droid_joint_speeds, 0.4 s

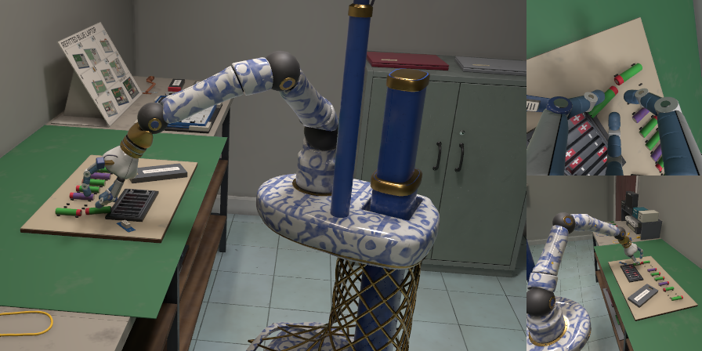R joints -89 46 -45 84 25 31 75, 446 528 61, 49 27 -83, 78 -56 28, 31, tips 0 -24 147, 20 12 146, -21 12 146. Torso joints 503. Base. Camera -529 1634 712, 40 -84 -37, -89 -45 5

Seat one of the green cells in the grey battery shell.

[0.01, 0.02, 0.01, -0.01, 0.01, -0.01, 0.00, 0.78, 0.000, 0.000, 0.000, 0.000, 0.000, 0.000, 0.000, 0.000, 0.000, 0.000, 0.000, 0.000, 0.000]
